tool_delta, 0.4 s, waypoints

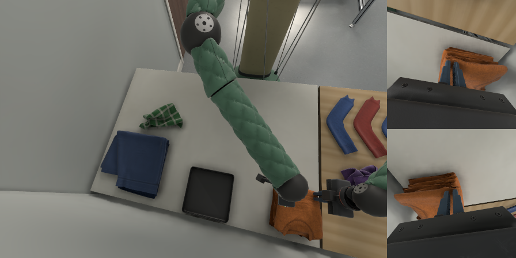R 248 783 29, 21 98 -3, 17 0 99, 8. L 369 785 8, -21 98 4, -18 0 -98, 7. Base. Camera 881, -12 93 36, 99 13 0

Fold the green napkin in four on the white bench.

R493510451504500499512 L493491450496500501513 B500500500
